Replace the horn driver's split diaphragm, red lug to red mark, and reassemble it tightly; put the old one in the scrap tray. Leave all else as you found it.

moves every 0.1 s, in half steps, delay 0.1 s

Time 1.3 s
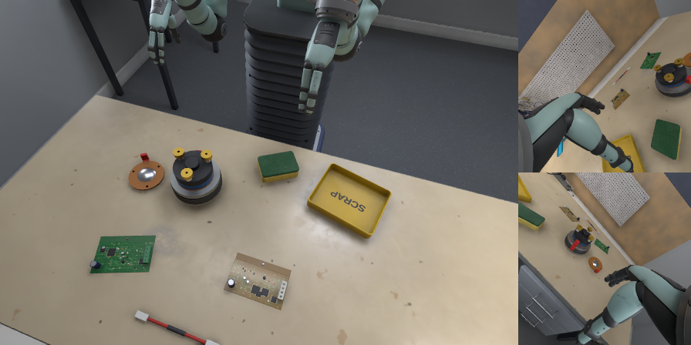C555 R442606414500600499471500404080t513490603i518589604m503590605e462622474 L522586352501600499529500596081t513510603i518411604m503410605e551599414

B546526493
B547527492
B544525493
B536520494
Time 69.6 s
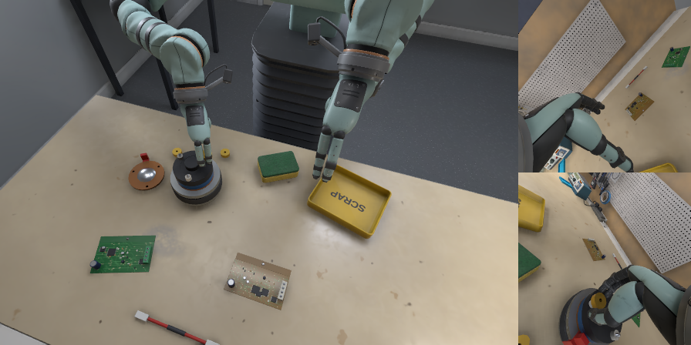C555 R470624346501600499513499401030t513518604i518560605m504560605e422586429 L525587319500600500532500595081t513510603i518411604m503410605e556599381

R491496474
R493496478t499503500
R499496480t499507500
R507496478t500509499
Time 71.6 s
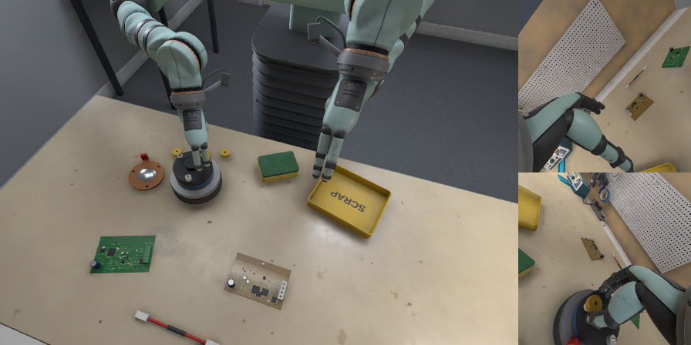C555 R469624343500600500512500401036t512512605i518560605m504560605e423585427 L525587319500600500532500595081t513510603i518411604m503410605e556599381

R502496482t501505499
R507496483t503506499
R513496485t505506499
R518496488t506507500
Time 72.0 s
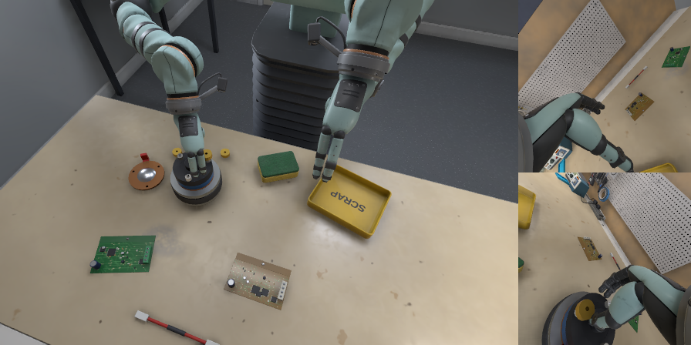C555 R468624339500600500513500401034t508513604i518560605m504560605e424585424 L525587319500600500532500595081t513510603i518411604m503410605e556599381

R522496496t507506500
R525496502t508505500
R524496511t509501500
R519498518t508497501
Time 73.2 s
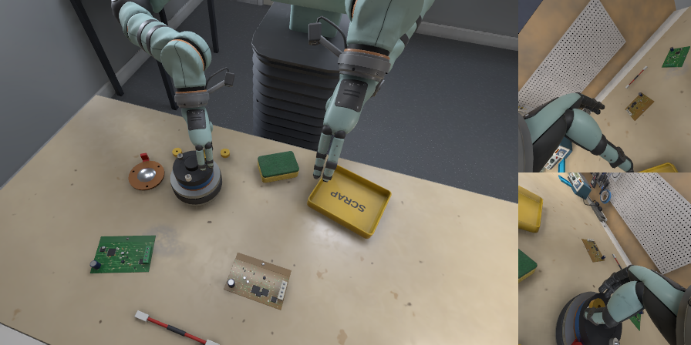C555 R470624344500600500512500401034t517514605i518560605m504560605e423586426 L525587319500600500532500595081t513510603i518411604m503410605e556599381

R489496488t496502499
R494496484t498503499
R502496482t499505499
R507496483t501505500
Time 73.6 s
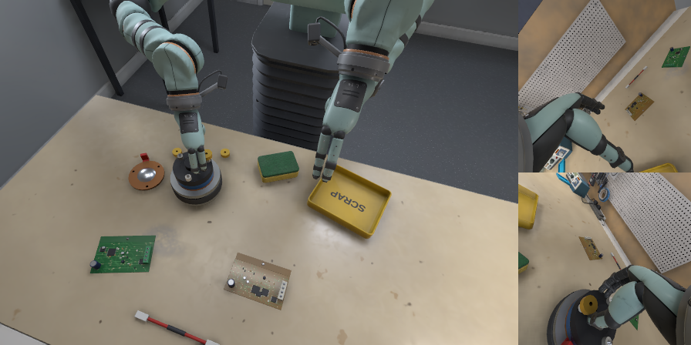C555 R467624341500600500513500401035t510513605i518560605m504560605e423585426 L525587319500600500532500595081t513510603i518411604m503410605e556599381

R513496485t503507500
R518496488t504506500
R522498496t506506500
R524498504t507505500
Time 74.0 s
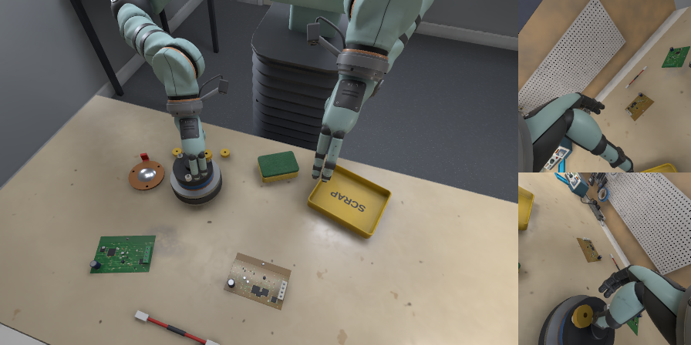C555 R469624338500600500513500401031t507516604i518560605m504560605e425585422 L525587319501600500532500595081t513510603i518411604m503410605e556599381

R522498510t509502500
R518498517t509498501
R511498522t507494501
R505498525t505491502
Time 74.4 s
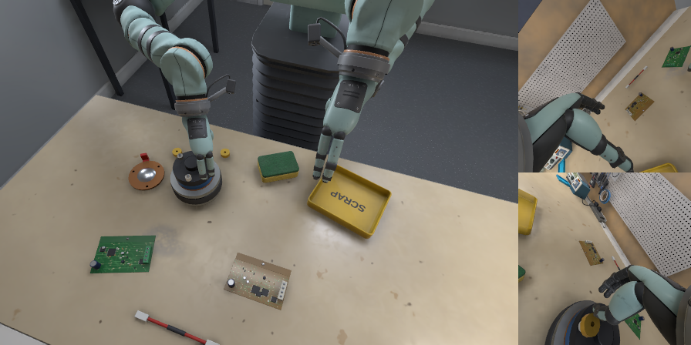C555 R473623338500600500513500401021t513527603i518560605m504560605e426586422 L525587319500600500532500595081t513510603i518411604m503410605e556599381

R496500524t502489502
R489500524t499487502
R485500526t495487502
R482500526t493489501
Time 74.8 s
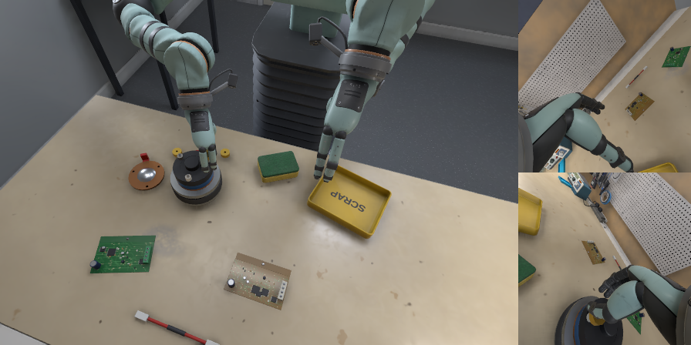C555 R473623343500600500513500401026t521522604i518560605m504560605e424586425 L525587319500600500532500595081t513510603i518411604m503410605e556599381

R490498518t493496500
R497498508t496503500
Rt498505499
hold
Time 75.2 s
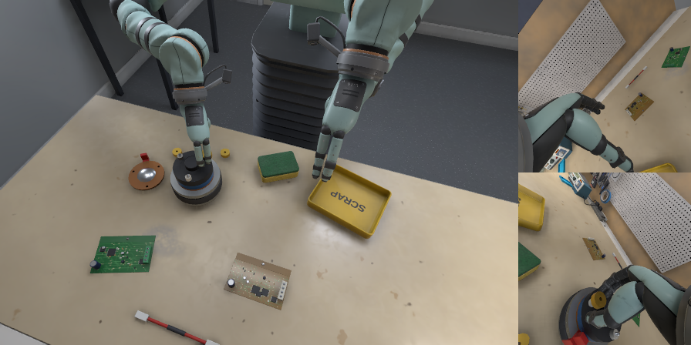C555 R470624346500600500512500401035t513513605i518560605m504560605e422586428 L525587319500600500532500595081t513510603i518411604m503410605e556599381

Rt500503500
hold
Rt500501500
hold
R503496499
R496496488
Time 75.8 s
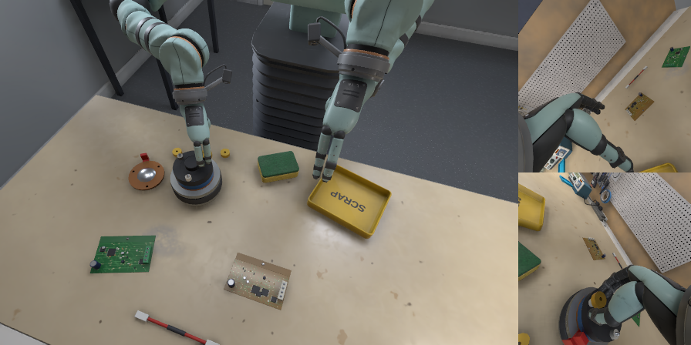C555 R470624346500600500513500401030t513518604i518560605m504560605e422586428 L525587319500600500532500595081t513510603i518411604m503410605e556599381

R490496476
R490496476
R493494478
R500496478t500506500
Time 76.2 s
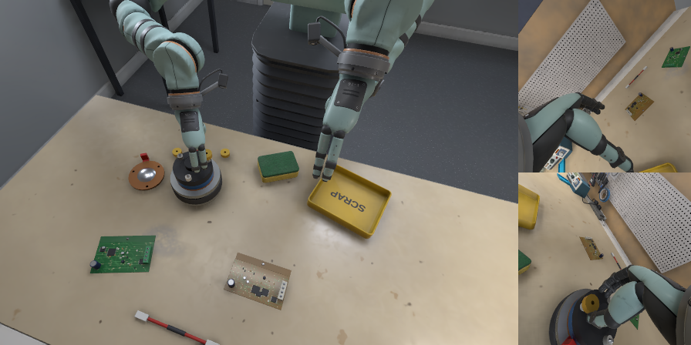C555 R468624342500600500513500401035t512513605i518560605m504560605e423585426 L525587319500600500532500595081t513510603i518411604m503410605e556599381

R508496481t501507500
R516496484t503508499
R520496489t505508499
R522496496
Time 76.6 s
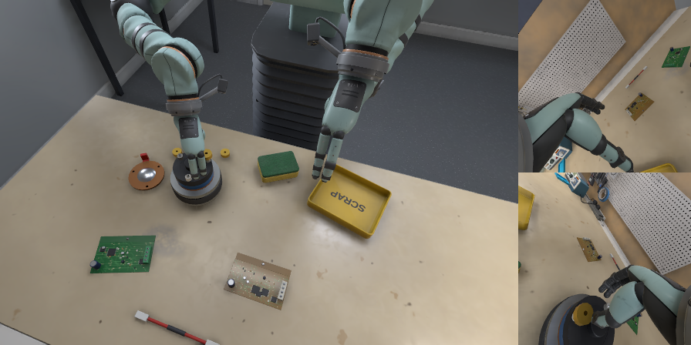C555 R468624338500600500513500401030t508517604i518560605m504560605e425585423 L525587319501600500532500595081t513510603i518411604m503410605e556599381

R523496501t507504500
R522496510t507500501
R516498518t507497501
R510498521t505494501
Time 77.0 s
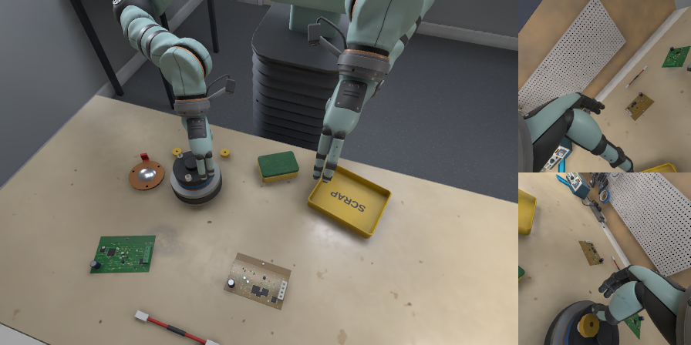C555 R472623338500600500513500401021t513526603i518560605m504560605e426585421 L525587319500600500532500595081t513510603i518411604m503410605e556599381

R503500524t503491502
R496500524t500489502
R488500521t498488502
R484500516t495488501
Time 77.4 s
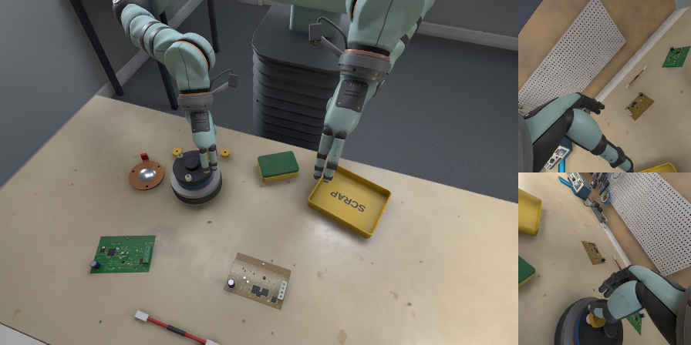C555 R473623342500600500513500401024t520523604i518560605m504560605e425586424 L525587319500600500532500595081t513510603i518411604m503410605e556599381

R482498509t493490501
R480498501t491494500
R483498493t492499500
R489498488t495502499
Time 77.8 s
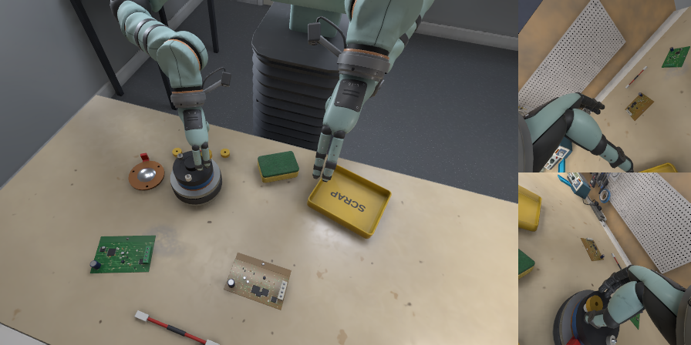C555 R469624343500600500512500401036t513511605i518560605m504560605e423585426 L525587319500600500532500595081t513510603i518411604m503410605e556599381

R496496485t498504500
R501496484t501505500
R507496483t503506500
R513496485t504507500
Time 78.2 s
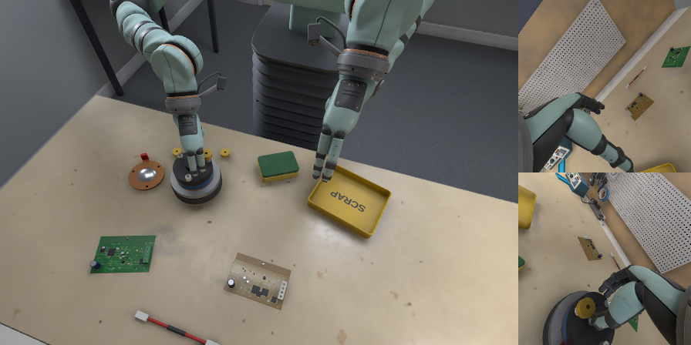C555 R467624340500600500513500401035t509513605i518560605m504560605e423585425 L525587319500600500532500595081t513510603i518411604m503410605e556599381

R518496488
R521496495t505505499
R524496504t507504499
R524496511
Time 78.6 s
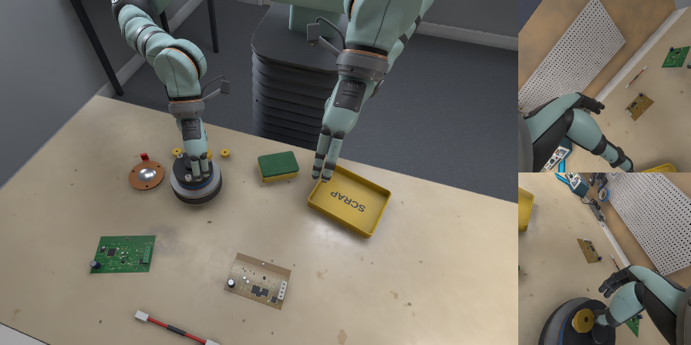C555 R470624337500600500513500401027t508521604i518560605m504560605e426585422 L525587319501600500532500595081t513510603i518411604m503410605e556599381

R518496517t508498501
R510498521t506495501
R505498525t504492502
R496500524t501489502
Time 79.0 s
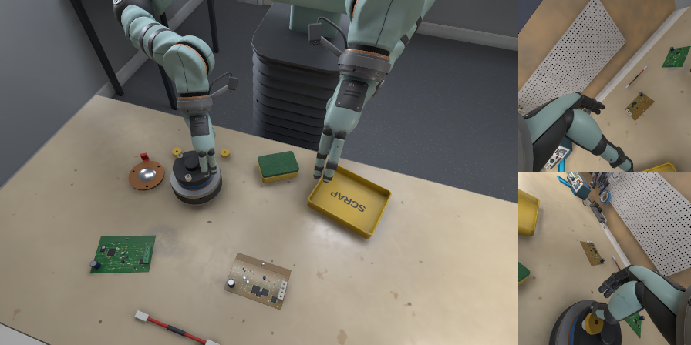C555 R473623340500600500513500401021t517527603i518560605m504560605e426586422 L525587319500600500532500595081t513510603i518411604m503410605e556599381

R488500521t498488502
R484500516t495487502
R480500511t493490501
R479498503t491494501
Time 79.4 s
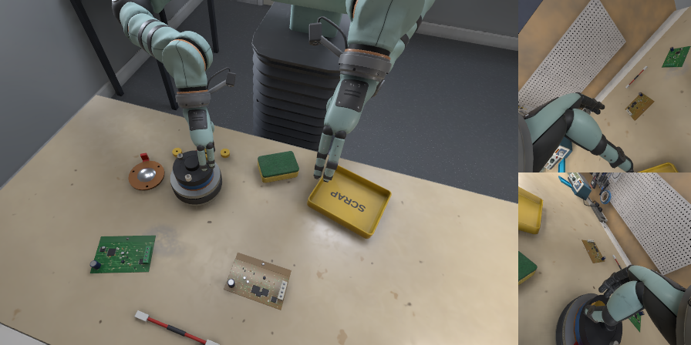C555 R471623344500600500513500401033t520515605i518560605m504560605e424586425 L525587319500600500532500595081t513510603i518411604m503410605e556599381

R483498493t492499500
R489496488t495502500
R496496485t500505499
R502496482t502506499
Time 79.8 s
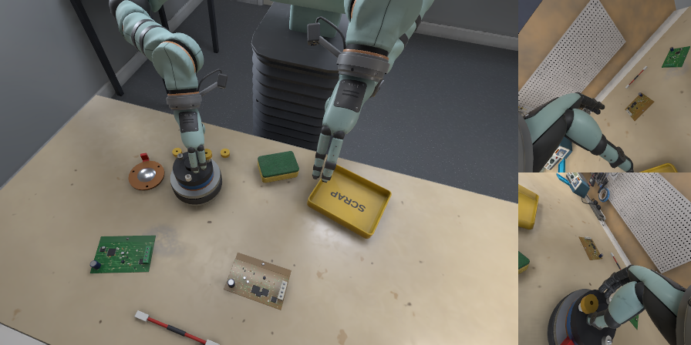C555 R467624342500600500513500401035t510512605i518560605m504560605e423585426 L525587319500600500532500595081t513510603i518411604m503410605e556599381

R507496483t503506499
R513496485t503507500
R518496488t504507500
R523496494t506507500
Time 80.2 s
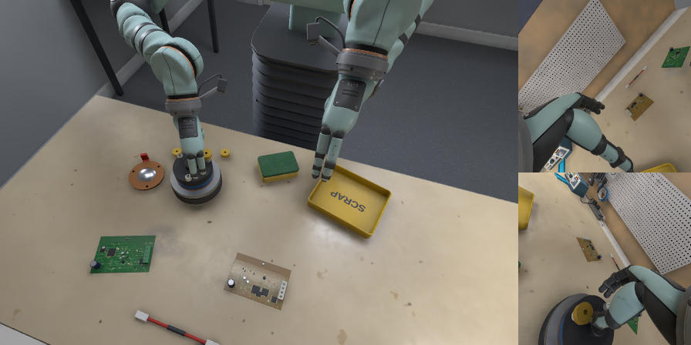C555 R468624338500600500513500401032t509516604i518560605m504560605e424585423 L525587319501600500532500595081t513510603i518411604m503410605e556599381

R525498502t507505500
R522498510
R516498518t507498501
R510498524t506494501
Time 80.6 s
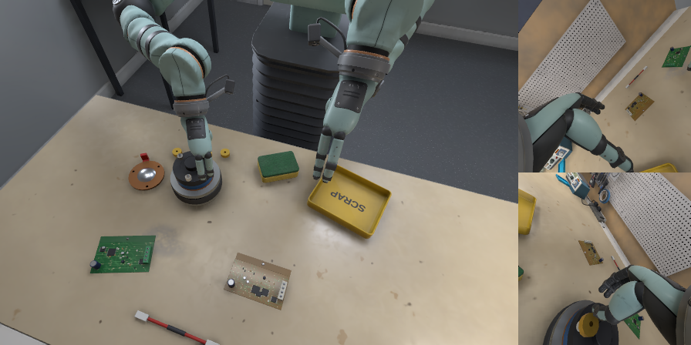C555 R472623338500600500513500401021t513526603i518560605m504560605e426585422 L525587319500600500532500595081t513510603i518411604m503410605e556599381

R503500524t503491501
R494500523t499490501
R490498522t496490501
R486498524t493493501
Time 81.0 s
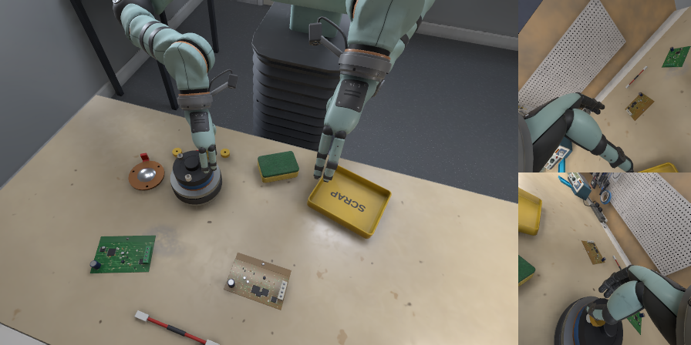C555 R473623342500600500513500401028t520519604i518560605m504560605e425586424 L525587319500600500532500595081t513510603i518411604m503410605e556599381

R483500525t493496500
R490498518t495500500
Rt498502500
Rt499503500
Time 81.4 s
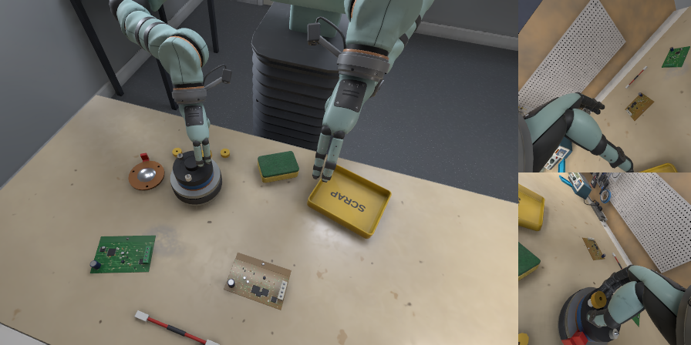C555 R469624346500600500512500401033t513515605i518560605m504560605e422586428 L525587319500600500532500595081t513510603i518411604m503410605e556599381

Rt500503500
hold
hold
Rt500505500i500495500m500496501
Rt500505500
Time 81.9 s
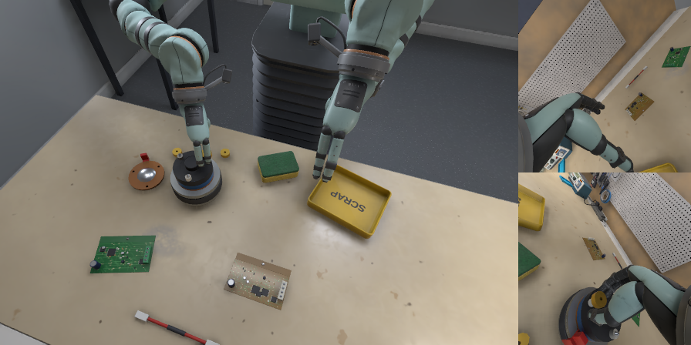C555 R470624346500600500513500401030t513518605i518560605m504560605e422586428 L525587319500600500532500595081t513510603i518411604m503410605e556599381

Rt500505500i500495500m500495500
Rt500505500m500494500
Rt500505500i500500499
Rt501507498i500495499m500498499
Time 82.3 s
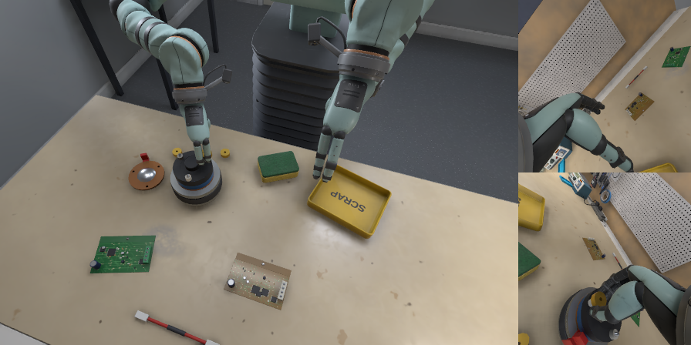C555 R470624346500600500513500401020t513522605i518557606m504555606e422586428 L525587319500600500532500595081t513510603i518411604m503410605e556599381

Rt501515495i500489497m500497498
hold
R502496501500486500500i499489497m500496498
R502496501500464500500t502514495i499487496m500495498
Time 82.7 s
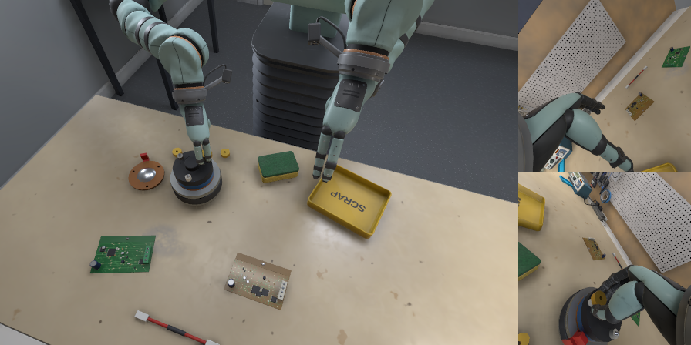C555 R470624346500600500514500401017t512525604i519556605m504554605e422586428 L525587319500600500532500595081t513510603i518411604m503410605e556599381

R502496501500438500500
R501496503500416500500t503516495i499486496
R501494503500404500500t503518494i499485495m500494498
R501494503500400500500t503519494i499484495
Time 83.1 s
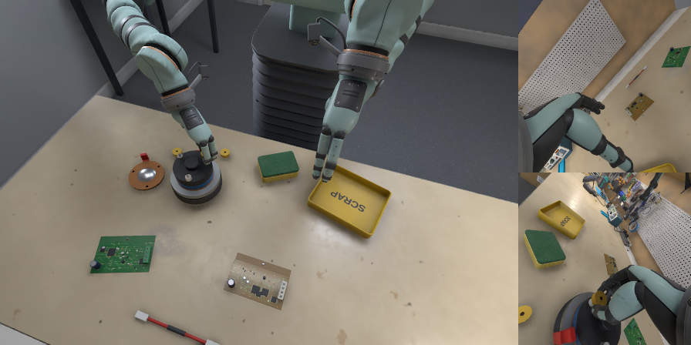C555 R470624346500600501561501421017t512525604i518556605m503553605e419581428 L525587319500600500532500595081t513510603i518411604m503410605e556599381

R501494503500400500500e531498451
R502492504498400499500
R502492504498398499500
R502494504500398500500
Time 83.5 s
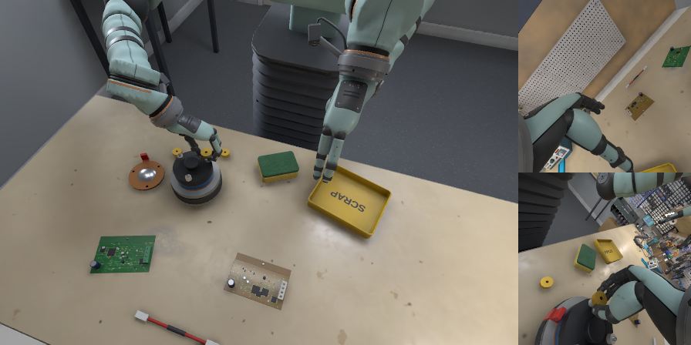C555 R469623346500600500599500485016t511526604i519556606m503553605e424579419 L525587319500600500532500595081t513510603i518411604m503410605e555599381

R501494503500422500500t505519493i498483494
R502494501499464502500
hold
hold
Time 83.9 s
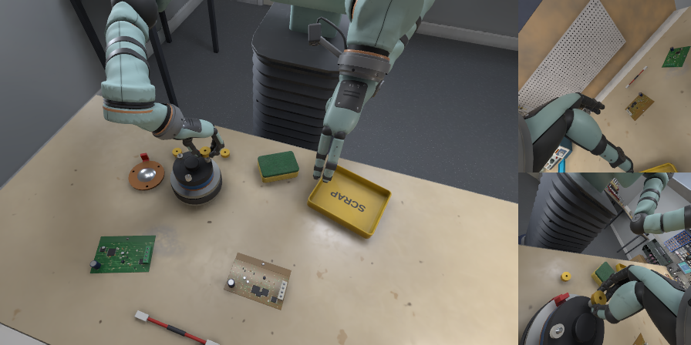C555 R469623346501600500595500530016t513525604i519556605m503552604e433575408 L525587319500600500532500595081t513510603i518411604m503410605e555599381

R501496503502500501500
hold
R503498502500500500500
R503490502500502500500
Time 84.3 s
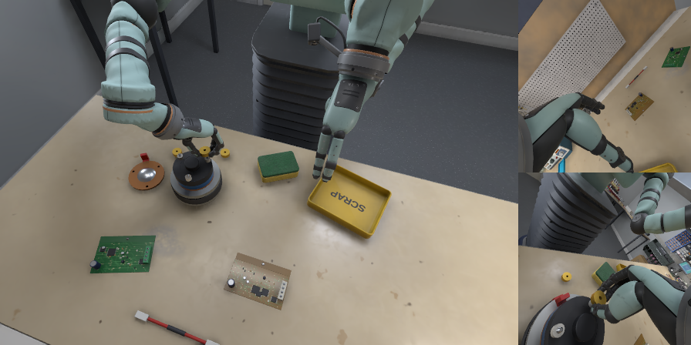C555 R469623346500600500595500530016t513525604i518556605m503552604e433575407 L525587319500600500532500595081t513510603i518411604m503410605e555599381

R503474502500508500500
R510468510500522500500
R524472521500544500500
R541480533500558500500
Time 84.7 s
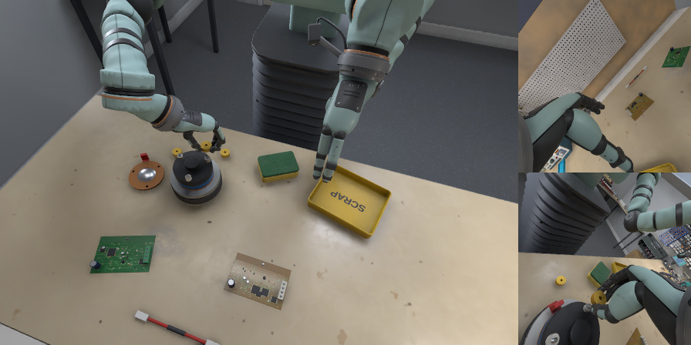C555 R471618347500600500598500518016t513525604i518556605m503552604e431574409 L525587319500600500532500595081t513510603i518411604m503410605e555599381

R550490541500564500500
R552502540500564500500
R547514537500564500500
R537526527499566497500
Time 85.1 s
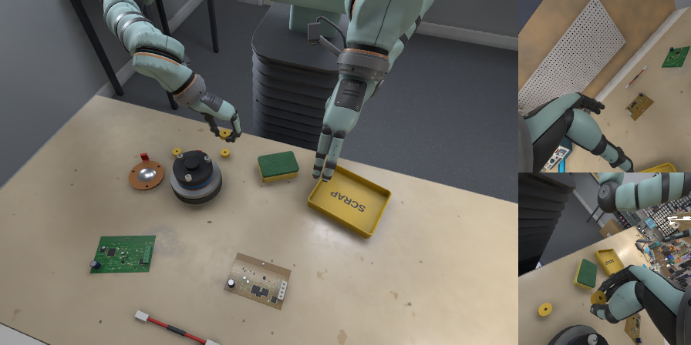C555 R481618355499600500596501470016t513525604i518556605m503552604e422577421 L525587319500600500532500595081t513510603i518411604m503410605e555599381

R524540519499564497500
R514552512500564500500e508546532
R507562504500566500500
R503568502498566499500
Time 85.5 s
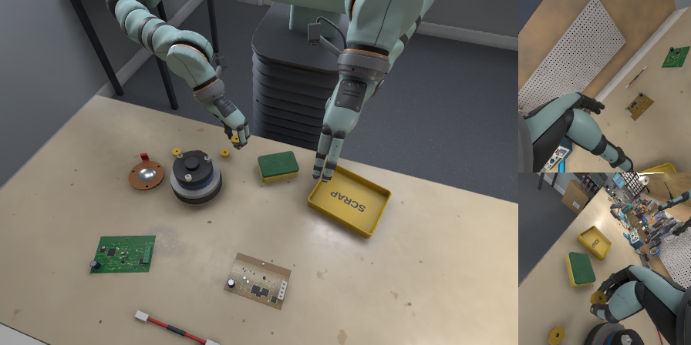C555 R485628359500600501570501428016t513525604i518556605m503552604e420584429 L525587319500600500532500595081t513510603i518411604m503410605e556599381

R502568501499564502500
R502562501499558502500t501519493m501496499
R500550500499546502500
R499538502499528502500
